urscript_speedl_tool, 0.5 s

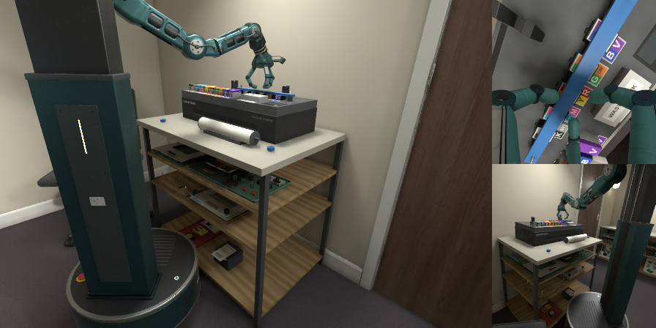R 78 139 1243, 3 99 -12, -70 -7 -71, 48, tips 0 -32 137, 28 16 137, -28 16 137. Base. Camera 1107, 1 38 92, 100 -2 0

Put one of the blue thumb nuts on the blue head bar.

speedl(in_tool([0.008, 0.005, -0.067, 0.00, 0.00, 0.00]), a=5)
rq_move(171)
set_thumb([0.000, 0.000, 0.000])
set_index([0.000, 0.000, 0.000])
set_middle([0.000, 0.000, 0.000])
set_base([0.000, 0.000, 0.000])
